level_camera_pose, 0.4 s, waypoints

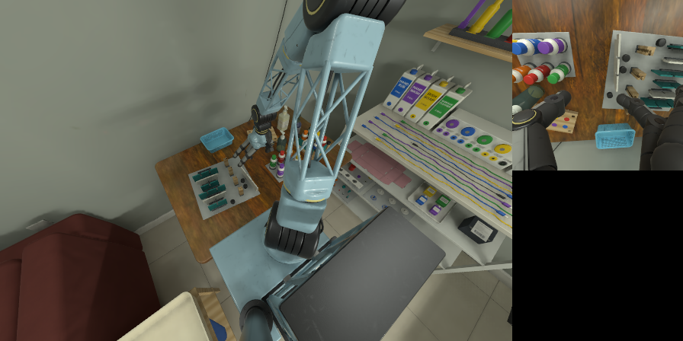R 12 717 607, -7 100 6, -88 -3 -48, 79, tips 0 -59 176, 30 125 157, 0 44 178, -30 125 157. Camera 948, 0 82 57, 100 0 0
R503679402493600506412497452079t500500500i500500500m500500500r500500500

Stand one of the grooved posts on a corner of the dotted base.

R483691393490599509411495454050t500515500m500486500
